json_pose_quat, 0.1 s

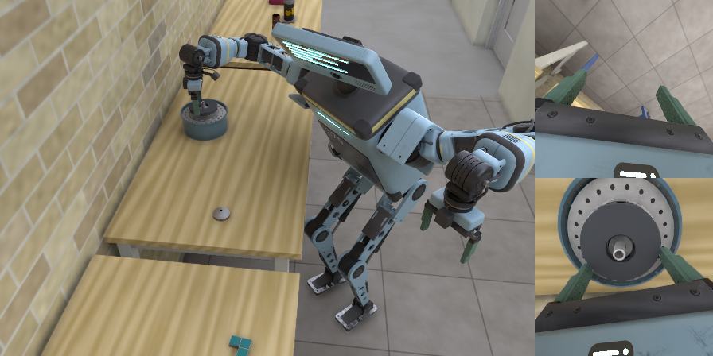R 411 -530 111, -1 0 -100, 50 86 0, 107. L 288 557 256, 0 0 -100, 0 100 0, 110. Base. Camera 1036 963 1081, -41 -64 -65, -84 54 0
{"right": {"position": [0.411, -0.530, 0.111], "rotation": [0.002, -0.260, -0.965, 0.002], "gripper": 0.107}, "left": {"position": [0.288, 0.557, 0.256], "rotation": [0.000, 0.000, 1.000, 0.000], "gripper": 0.110}, "base": [0.000, 0.000, 0.000]}

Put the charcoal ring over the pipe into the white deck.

{"right": {"position": [0.411, -0.530, 0.106], "gripper": 0.102}}
